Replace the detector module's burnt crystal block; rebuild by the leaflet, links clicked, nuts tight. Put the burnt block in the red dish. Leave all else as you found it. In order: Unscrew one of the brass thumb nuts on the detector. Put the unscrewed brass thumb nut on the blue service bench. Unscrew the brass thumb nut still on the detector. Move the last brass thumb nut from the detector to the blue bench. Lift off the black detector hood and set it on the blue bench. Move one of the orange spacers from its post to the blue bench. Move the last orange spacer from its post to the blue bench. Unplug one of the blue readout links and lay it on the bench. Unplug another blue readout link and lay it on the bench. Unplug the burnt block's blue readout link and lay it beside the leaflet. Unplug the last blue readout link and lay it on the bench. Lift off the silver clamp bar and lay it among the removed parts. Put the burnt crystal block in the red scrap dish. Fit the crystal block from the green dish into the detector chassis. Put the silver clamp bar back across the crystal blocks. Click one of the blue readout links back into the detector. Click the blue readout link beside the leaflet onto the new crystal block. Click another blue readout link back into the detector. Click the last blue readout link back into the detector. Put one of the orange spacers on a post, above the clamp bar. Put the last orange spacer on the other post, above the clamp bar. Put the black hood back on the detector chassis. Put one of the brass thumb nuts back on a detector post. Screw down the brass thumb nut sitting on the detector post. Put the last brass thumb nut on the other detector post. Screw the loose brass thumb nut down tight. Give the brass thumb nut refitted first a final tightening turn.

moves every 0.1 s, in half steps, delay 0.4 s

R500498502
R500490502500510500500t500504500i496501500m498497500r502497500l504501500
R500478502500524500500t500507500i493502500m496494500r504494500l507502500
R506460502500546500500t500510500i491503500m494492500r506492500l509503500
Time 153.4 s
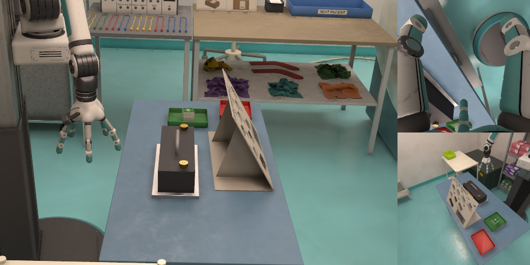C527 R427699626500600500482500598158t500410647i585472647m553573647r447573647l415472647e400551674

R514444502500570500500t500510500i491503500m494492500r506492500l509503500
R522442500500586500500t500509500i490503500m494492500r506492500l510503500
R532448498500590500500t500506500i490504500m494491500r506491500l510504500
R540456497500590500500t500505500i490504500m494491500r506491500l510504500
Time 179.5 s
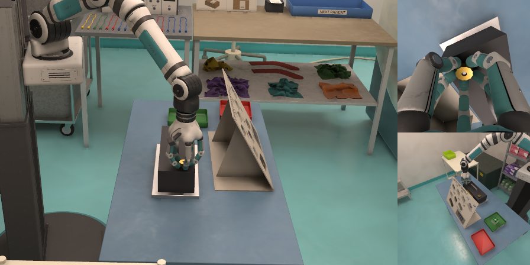C527 R499715630500600500488500599027t500478646i521492646m513518646r488517646l480494646e434596685

R498498500500604500500
R498498500500604500500
R498498502500602500500
R498498502498602500500
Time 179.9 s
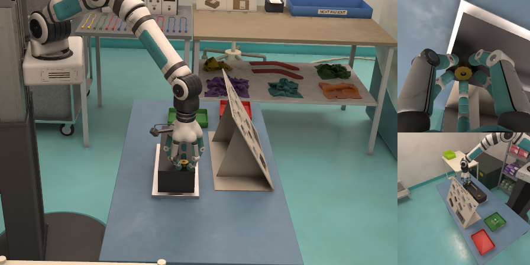C527 R499715630499600500555500584038t500473647i526492647m516522646r484521646l475493646e434596685

R498496502498604500500
R498496502500604500500
R498498500500604500500
R496498500500602500500
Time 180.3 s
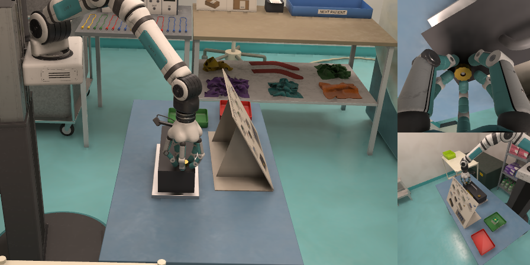C527 R499715630500600501598500520037t500474647i525492647m515521647r484521646l475492646e434596685

R496498502500602498500
R498498502500604498500
R498498502500604500500
R498496502500602500500
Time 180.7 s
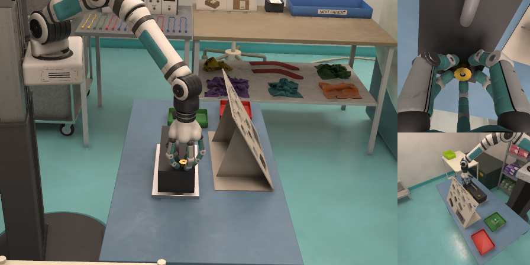C527 R499715630500600500583500444036t500474647i525492647m515521647r484521646l475492646e434596685

R498496502500602500500
R498498502500604500500
R498498500500604500500
R498498500500602500500
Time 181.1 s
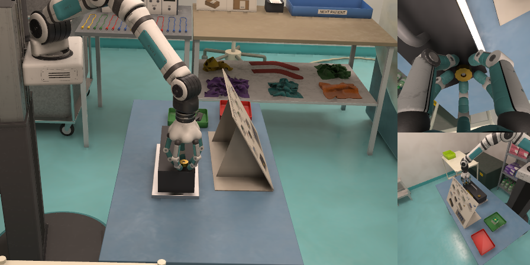C527 R499715630500600500507500400036t500474647i525492647m515521647r484521646l475492646e434596685

R498498502498600500500
R498498502498568500500
R498496502500526500500
hold
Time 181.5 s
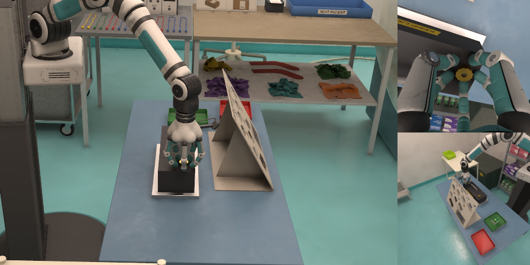C527 R499715630500600500434500425036t500474647i525492647m515521647r484521646l475492646e434596685

hold
Rt500501500i499500500m499499500
Rt500505500i496502500m497496500r502497500l504501500
Rt500508500i492503500m495493500r504494500l507503500
